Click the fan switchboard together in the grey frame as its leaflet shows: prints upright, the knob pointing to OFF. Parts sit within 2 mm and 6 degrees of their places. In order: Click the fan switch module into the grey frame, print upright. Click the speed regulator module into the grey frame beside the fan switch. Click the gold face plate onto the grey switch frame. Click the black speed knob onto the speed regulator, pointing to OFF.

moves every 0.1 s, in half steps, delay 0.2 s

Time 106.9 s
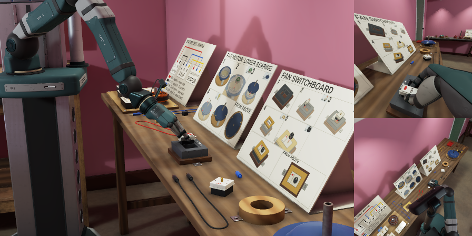C515 R506614624562576519529501404008t516532624i516564625m507545563e422503667

Rt500497500i500503500
Rt500496500i500504500
Ri500503500
Rt500496500i500501500m500499503
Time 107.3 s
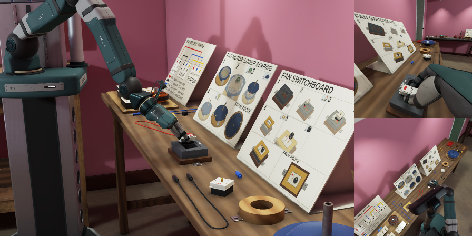C515 R505615624562576519529501404010t516530624i516566625m507545563e422503667

Rt499497500m500499507
R500498500i499501500m500499508
R500484500m500500506
R500472498t500501500i500501500m500500505
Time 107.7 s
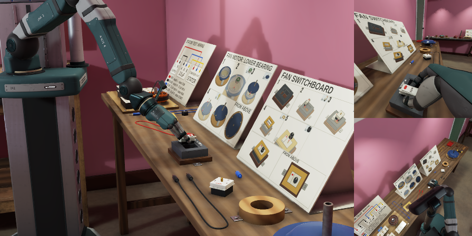C515 R506616624562576519529501404015t516525624i516568625m507543566e422504667

R500472498t500505499i501496499m500500503
R500484498t500501500i500498500
R500492500t500504499i500497500
Rt500508498i500494499m500500498
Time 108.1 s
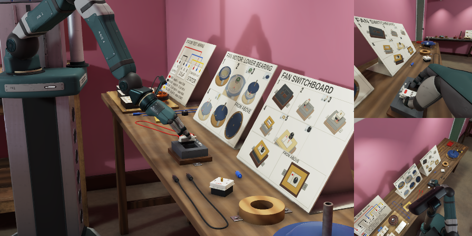C515 R506611624562576519528501404015t516526624i515569625m507543573e420501668

Rt500498500i500502500m500501501
Rt500501501i500498501
hold
hold
